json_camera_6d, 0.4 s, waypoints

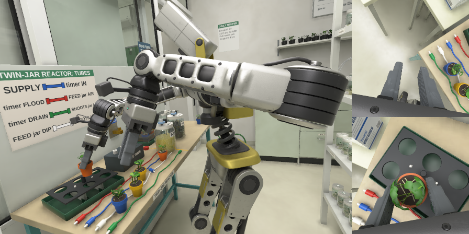R -330 164 685, -37 92 9, -22 -18 96, 48. L -114 89 420, -29 96 4, -39 -15 91, 25. Base. Camera 408, -10 -97 -21
{"right": {"position": [-0.330, 0.164, 0.685], "rotation": [-0.902, -0.334, -0.273, -0.222, -0.182, 0.958], "gripper": 0.048}, "left": {"position": [-0.114, 0.089, 0.420], "rotation": [-0.875, -0.251, -0.414, -0.386, -0.153, 0.910], "gripper": 0.025}, "base": [0.000, 0.000, 0.000]}

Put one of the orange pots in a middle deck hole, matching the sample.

{"right": {"position": [-0.329, 0.194, 0.692], "rotation": [-0.902, -0.334, -0.272, -0.222, -0.181, 0.958], "gripper": 0.046}, "left": {"position": [-0.113, 0.089, 0.420], "rotation": [-0.875, -0.250, -0.414, -0.387, -0.153, 0.910], "gripper": 0.025}, "base": [0.000, 0.000, 0.000]}
